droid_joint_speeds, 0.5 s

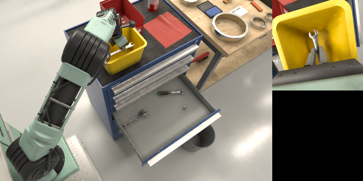R joints -11 43 36 89 -47 49 -113, 748 195 1057, 29 0 -96, 0 -100 0, 13. Torso joints 749. Camera 403 -397 1853, 29 39 -88, 83 -55 3

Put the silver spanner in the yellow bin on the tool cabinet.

[-0.09, 0.16, -0.15, 0.06, -0.16, -0.22, 0.17, 1.00, 0.000]
